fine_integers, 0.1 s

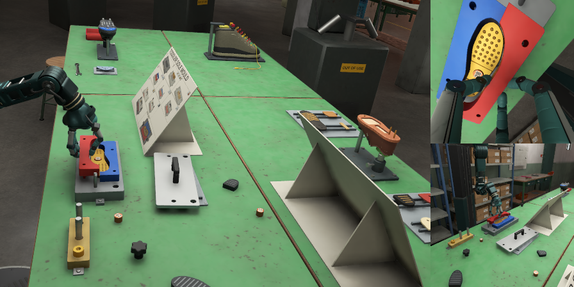R 263 -168 80, 0 0 -100, -90 44 0, 29, tips 0 -31 153, 16 9 150, -16 9 149. Base. Camera -257 -1307 746, 62 65 -44, 75 -65 11
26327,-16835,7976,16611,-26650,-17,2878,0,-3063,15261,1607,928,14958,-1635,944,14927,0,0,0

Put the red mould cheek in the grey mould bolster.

26342,-16843,7570,16529,-26790,127,1366,0,-77,13778,1207,-672,14358,-1235,-656,14426,3,0,-3
